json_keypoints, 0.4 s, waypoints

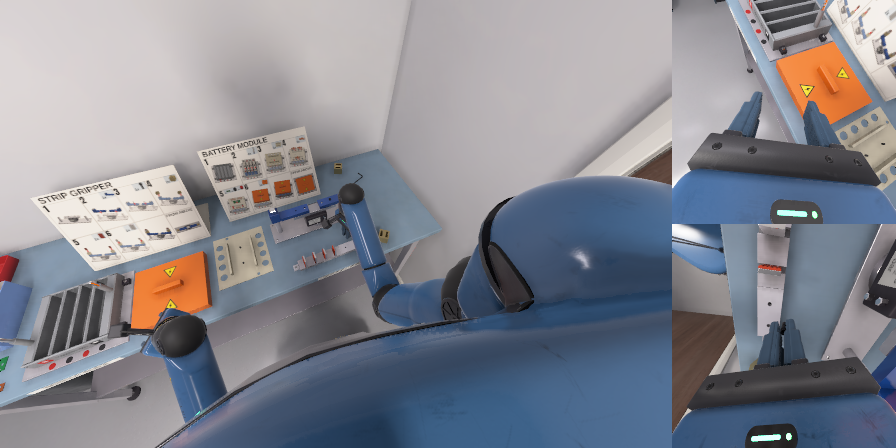R 483 -249 77, 2 0 -100, 96 29 2, 9. L 364 352 181, 43 61 -67, 82 -57 0, 59. Base. Camera 94 -29 809, 51 -22 -83, -41 -91 0
{"right": {"points": [480.1, -248.9, 196.8, 468.7, -253.4, 76.6, 496.3, -245.2, 77.1]}, "left": {"points": [312.6, 278.8, 261.2, 396.2, 329.1, 180.9, 331.4, 374.3, 180.6]}, "base": [0.0, 0.0, 0.000]}

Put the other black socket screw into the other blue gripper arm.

{"right": {"points": [534.4, -188.0, 236.6, 537.6, -197.1, 116.5, 547.2, -179.6, 117.1]}, "left": {"points": [312.6, 278.8, 259.9, 396.2, 328.9, 179.6, 331.7, 374.6, 179.9]}, "base": [0.0, -0.2, 0.000]}
